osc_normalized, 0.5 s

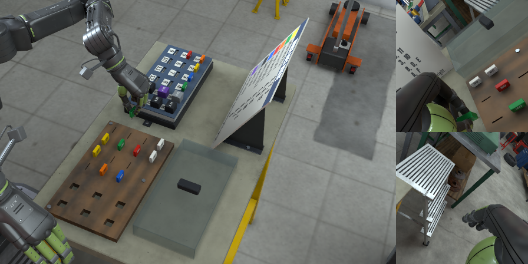R 597 -273 282, 0 0 -100, 100 0 0, 96, tips 15 -12 123, 21 106 124, 4 106 125, -13 107 122, -28 104 102. L 458 272 87, 0 0 -100, -100 -8 0, 0, tips 15 -36 124, 17 -55 126, 6 -43 66, -10 -40 59, -22 -41 54. Camera 1019 -614 1138, -26 63 -73, 89 45 7

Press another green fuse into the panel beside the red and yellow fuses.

[-0.001, 0.006, 0.002, 0.000, 0.000, 0.000, -1.00, 0.000, 0.000, 0.000, 0.000, 0.000, 0.000, 0.000, 0.000, 0.000, 0.000, 0.000, 0.000, 0.000, 0.000, 0.000, 0.009, 0.669, 0.069, -0.001, 0.002, 0.019, 1.00, 0.000, 0.000, 0.000, 0.000, 0.000, 0.000, 0.000, -0.007, -0.009, 0.001, -0.004, -0.008, -0.002, -0.006, -0.009]
